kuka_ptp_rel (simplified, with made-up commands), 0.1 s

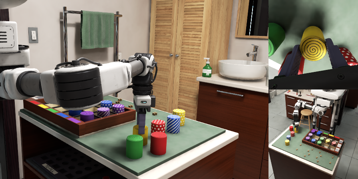R joints 93 96 -85 120 98 -91 67, 591 -226 74, 0 0 -100, 65 76 0, 47. Torso joints 621. Base. Camera -63 -834 405, 70 69 -22, 71 -71 3

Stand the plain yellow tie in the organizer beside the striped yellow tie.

PTP_REL {A1 -0.11, A2 1.53, A3 1.56, A4 0.20, A5 1.88, A6 -0.47, A7 0.60}
GRIP(44.9)
